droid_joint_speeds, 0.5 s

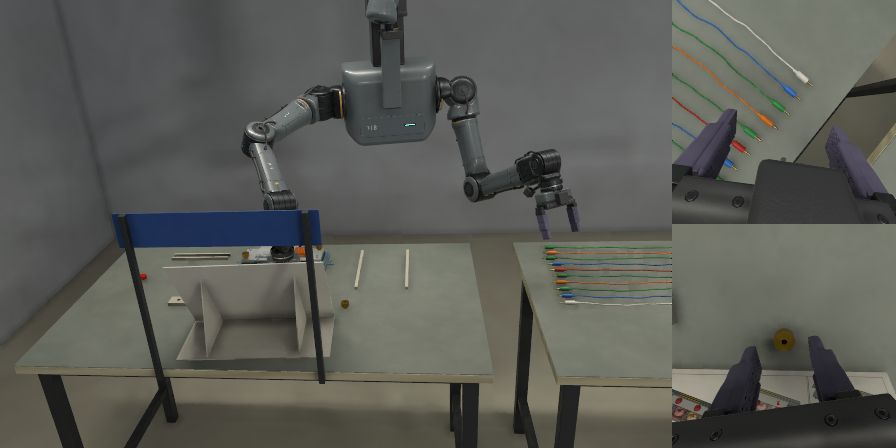R joints 84 40 -114 64 -63 8 110, 564 -385 57, 0 0 -100, -11 99 0, 50. L joints 19 6 21 105 -6 -99 4, 553 434 187, 39 15 -91, 34 -94 0, 94. Torso joints 465. Base. Camera 2117 -220 958, -91 0 -40, 3 100 -7

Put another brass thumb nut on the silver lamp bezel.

[-0.14, -0.08, 0.00, -0.15, 0.10, 0.00, -0.04, 0.62, 0.00, 0.00, 0.00, 0.00, 0.00, 0.00, 0.00, 0.00, 0.000, 0.000, 0.000, 0.000]
